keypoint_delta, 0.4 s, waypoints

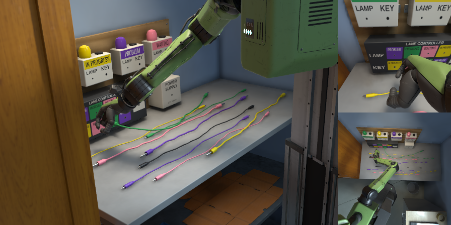R -266 546 1276, -47 84 -26, -47 1 88, 16, tips 17 25 107, 17 69 108, 6 43 74, -10 41 65. Base. Camera 1455, -2 36 93, 100 6 0

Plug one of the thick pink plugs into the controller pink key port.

R513548472549509482524509475t500501500m500500500r500500500 B500500500
